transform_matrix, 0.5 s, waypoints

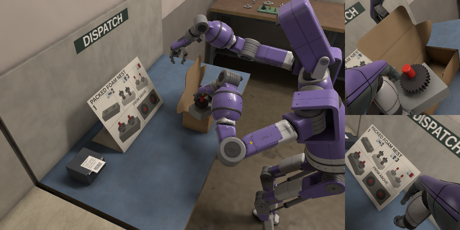R 697 -65 1128, 0 0 -100, 94 34 0, 16, tips 15 25 125, 15 69 125, 7 43 74, -10 40 66. L 476 102 1047, 0 0 -100, -92 40 0, 70, tips 15 -4 124, 21 -88 125, 4 -89 125, -12 -89 122. Base. Camera 232 1042 1840, 30 -68 -67, -91 -41 0
right matrix: -0.338 0.941 -0.002 0.697 0.941 0.338 -0.002 -0.065 -0.001 -0.002 -1.000 1.128; gripper: 0.016; thumb: 0.015 0.025 0.125; index: 0.015 0.069 0.125; middle: 0.007 0.043 0.074; ring: -0.010 0.040 0.066
left matrix: -0.402 -0.916 0.001 0.476 -0.916 0.402 0.002 0.102 -0.002 0.000 -1.000 1.047; gripper: 0.070; thumb: 0.015 -0.004 0.124; index: 0.021 -0.088 0.125; middle: 0.004 -0.089 0.125; ring: -0.012 -0.089 0.122
base: 0.000 0.000 0.000

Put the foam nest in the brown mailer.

right matrix: -0.338 0.941 -0.001 0.697 0.941 0.338 -0.002 -0.066 -0.001 -0.001 -1.000 1.128; ring: -0.010 0.040 0.065
left matrix: -0.337 -0.941 -0.007 0.481 -0.941 0.337 -0.031 0.083 0.031 -0.004 -1.000 1.059; gripper: 0.054; thumb: 0.017 -0.046 0.116; index: 0.021 -0.063 0.123; middle: 0.004 -0.076 0.123; ring: -0.012 -0.083 0.122
